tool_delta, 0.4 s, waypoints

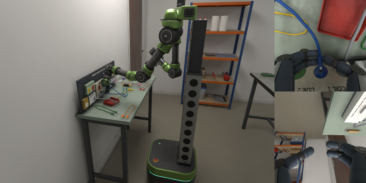R 248 492 2031, 3 80 60, -100 -1 5, 27, tips 0 -22 129, 12 21 131, -12 21 130. L -295 629 1501, -10 100 3, -41 -1 -91, 6, tips 0 12 128, 12 -12 130, -12 -11 130. Base. Camera 1544, 0 37 93, 100 0 0

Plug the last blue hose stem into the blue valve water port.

R500500500500500500499t500499500i500500500m500501500 L491500500499497501494t500493496i500506497m500507496 B500500500
